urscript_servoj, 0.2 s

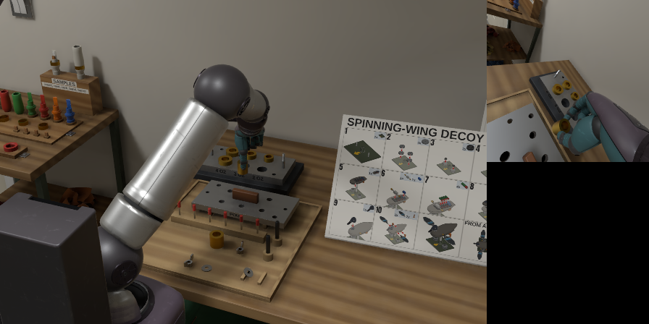R joints 31 46 37 82 -9 27 -29, 674 -11 113, -1 0 -100, 90 43 -1, 12, tips 16 27 124, 17 62 126, 6 45 62, -10 42 56, -22 42 51. Torso joints 687. Base. Camera -688 -551 943, 81 32 -49, 36 -93 -1
servoj([0.5472, 0.7963, 0.6380, 1.4326, -0.1631, 0.4771, -0.5075])
rq_move(224)
set_thumb([0.016, 0.027, 0.124])
set_index([0.017, 0.062, 0.126])
set_middle([0.006, 0.045, 0.062])
set_ring([-0.010, 0.042, 0.056])
set_little([-0.022, 0.042, 0.051])
set_torso([0.687])
set_base([0.000, 0.000, 0.0000])

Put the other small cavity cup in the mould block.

servoj([0.4309, 0.9790, 0.5711, 1.1056, -0.1930, 0.5837, -0.4961])
rq_move(255)
set_thumb([0.019, 0.049, 0.118])
set_index([0.019, 0.041, 0.118])
set_ring([-0.011, 0.044, 0.055])
set_little([-0.021, 0.041, 0.051])
set_base([0.000, 0.000, 0.0001])
